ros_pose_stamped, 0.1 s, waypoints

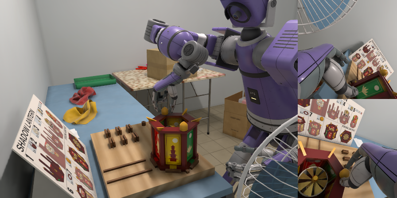R 442 -22 194, 0 0 -100, 85 -53 0, 16, tips 15 25 125, 16 68 125, 7 45 70, -10 42 61. L 340 230 113, 56 -82 -7, -81 -57 11, 70, tips 15 -4 124, 21 -89 126, 4 -89 125, -12 -90 122. Base. Camera 751 644 486, -33 -89 -32, -93 37 -5
right_pose: {position: {x: 0.4424, y: -0.0216, z: 0.1944}, orientation: {x: 0.873, y: 0.487, z: 0.002, w: 0.002}}
right_gripper: {position: 0.0161}
right_thumb: {thumb_x: 0.0155, thumb_y: 0.0251, thumb_z: 0.1251}
right_index: {index_x: 0.0161, index_y: 0.0678, index_z: 0.1253}
right_middle: {middle_x: 0.0067, middle_y: 0.0446, middle_z: 0.0698}
right_ring: {ring_x: -0.0101, ring_y: 0.0424, ring_z: 0.0615}
left_pose: {position: {x: 0.3402, y: 0.2295, z: 0.1132}, orientation: {x: 0.666, y: -0.305, z: 0.584, w: 0.349}}
left_gripper: {position: 0.0698}
left_thumb: {thumb_x: 0.0149, thumb_y: -0.0045, thumb_z: 0.1243}
left_index: {index_x: 0.0210, index_y: -0.0894, index_z: 0.1256}
left_middle: {middle_x: 0.0041, middle_y: -0.0892, middle_z: 0.1254}
left_ring: {ring_x: -0.0124, ring_y: -0.0903, ring_z: 0.1216}
base: {forward: 0.0000, left: 0.0000, turn_left: 0.000}

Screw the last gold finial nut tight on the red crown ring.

right_pose: {position: {x: 0.4417, y: -0.0220, z: 0.1944}, orientation: {x: 0.871, y: 0.492, z: 0.001, w: 0.000}}
right_gripper: {position: 0.0144}
right_thumb: {thumb_x: 0.0052, thumb_y: 0.0268, thumb_z: 0.1251}
right_index: {index_x: 0.0251, index_y: 0.0658, index_z: 0.1252}
right_middle: {middle_x: 0.0067, middle_y: 0.0446, middle_z: 0.0690}
right_ring: {ring_x: -0.0101, ring_y: 0.0424, ring_z: 0.0616}
left_pose: {position: {x: 0.3402, y: 0.2294, z: 0.1132}, orientation: {x: 0.663, y: -0.309, z: 0.585, w: 0.350}}
left_gripper: {position: 0.0697}
left_thumb: {thumb_x: 0.0152, thumb_y: -0.0047, thumb_z: 0.1239}
left_index: {index_x: 0.0210, index_y: -0.0888, index_z: 0.1256}
left_middle: {middle_x: 0.0040, middle_y: -0.0888, middle_z: 0.1252}
left_ring: {ring_x: -0.0125, ring_y: -0.0902, ring_z: 0.1216}
base: {forward: 0.0005, left: -0.0001, turn_left: 0.000}
